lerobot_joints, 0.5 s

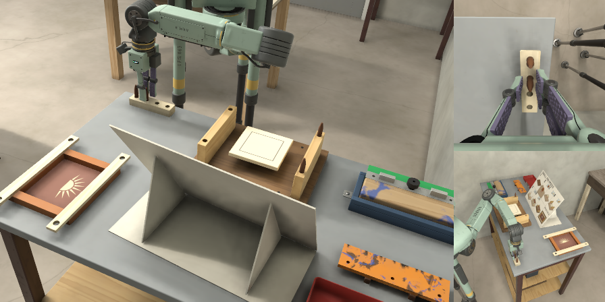R joints -22 108 69 134 62 92 3, 426 -240 51, 0 0 -100, -88 48 0, 23. Torso joints 575. Base. Camera 1633 -150 792, -78 11 -62, 9 99 6
{"j1.pos": -22.1, "j2.pos": 108.3, "j3.pos": 68.7, "j4.pos": 133.6, "j5.pos": 62.2, "j6.pos": 92.1, "j7.pos": 3.2, "grip.pos": 20, "t1.pos": 574.7, "forward.pos": 0.0, "left.pos": 0.0, "turn_left.pos": 0.0}

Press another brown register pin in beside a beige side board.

{"j1.pos": -22.1, "j2.pos": 108.3, "j3.pos": 68.7, "j4.pos": 133.6, "j5.pos": 62.2, "j6.pos": 92.1, "j7.pos": 3.2, "grip.pos": 0, "t1.pos": 574.8, "forward.pos": -0.2, "left.pos": 0.0, "turn_left.pos": 0.0}
